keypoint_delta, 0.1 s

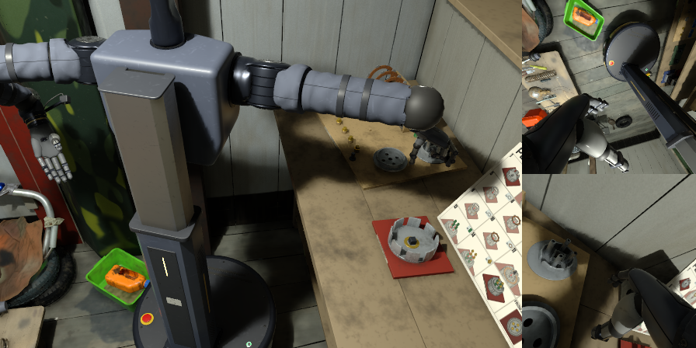R 495 905 1014, 3 99 -17, 100 -4 -7, 86, tips 15 -4 124, 23 97 126, 6 98 125, -10 40 66, -21 39 60. L -582 886 992, 59 9 -80, 10 -99 -4, 96, tips 15 12 123, 21 -106 124, 4 -106 125, -13 -107 122, -28 -104 102. Base. Camera 1798, 0 69 73, 100 1 0

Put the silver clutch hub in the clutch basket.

R517496549499499481508499506t500500500i500500500m500500500r500500500l500500500 L500500500 B500500500
